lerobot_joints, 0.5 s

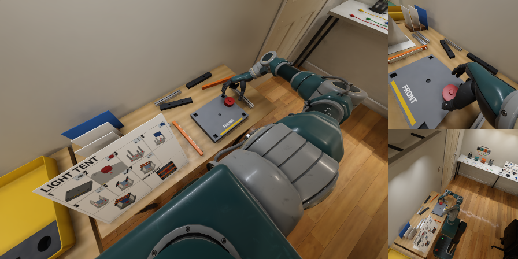R joints -8 74 -4 65 128 -74 -58, 381 -495 101, -22 41 -88, 87 49 1, 79, tips 15 -1 125, 24 94 126, 6 94 125, -10 40 66, -21 39 60. Torso joints 741. Base. Head -35 63. Camera 103 -43 662, 36 -26 -90, -58 -81 0
{"j1.pos": -8.0, "j2.pos": 74.4, "j3.pos": -3.9, "j4.pos": 65.4, "j5.pos": 127.9, "j6.pos": -73.9, "j7.pos": -57.8, "grip.pos": 83, "thumb_x.pos": 15.0, "thumb_y.pos": -0.6, "thumb_z.pos": 124.8, "index_x.pos": 24.1, "index_y.pos": 93.6, "index_z.pos": 125.8, "middle_x.pos": 6.0, "middle_y.pos": 93.9, "middle_z.pos": 125.3, "ring_x.pos": -10.3, "ring_y.pos": 40.4, "ring_z.pos": 65.8, "little_x.pos": -21.2, "little_y.pos": 38.7, "little_z.pos": 59.6, "t1.pos": 741.1, "forward.pos": 0.0, "left.pos": 0.0, "turn_left.pos": 0.0, "pan.pos": -35.4, "tilt.pos": 63.4}

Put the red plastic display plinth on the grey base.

{"j1.pos": -1.7, "j2.pos": 71.2, "j3.pos": -6.9, "j4.pos": 58.8, "j5.pos": 127.9, "j6.pos": -78.2, "j7.pos": -54.5, "grip.pos": 82, "thumb_x.pos": 15.1, "thumb_y.pos": -0.5, "thumb_z.pos": 124.8, "index_x.pos": 24.0, "index_y.pos": 93.8, "index_z.pos": 125.8, "middle_x.pos": 6.0, "middle_y.pos": 94.1, "middle_z.pos": 125.3, "ring_x.pos": -10.3, "ring_y.pos": 40.4, "ring_z.pos": 65.9, "little_x.pos": -20.9, "little_y.pos": 38.8, "little_z.pos": 59.7, "t1.pos": 741.1, "forward.pos": 0.0, "left.pos": -0.1, "turn_left.pos": 0.0, "pan.pos": -35.4, "tilt.pos": 63.4}
